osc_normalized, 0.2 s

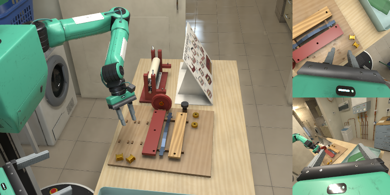R 430 -427 445, 69 71 -16, 70 -70 -11, 110. L 470 96 151, 27 -29 -92, -72 -70 1, 41. Base. Camera 737 -846 984, -15 79 -60, 99 14 -7

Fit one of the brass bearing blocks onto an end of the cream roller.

[0.000, -0.003, -0.001, 0.000, 0.000, 0.000, -1.00, 0.021, -0.269, -0.064, 0.004, -0.008, 0.121, 0.26, 0.000, 0.000, 0.000]
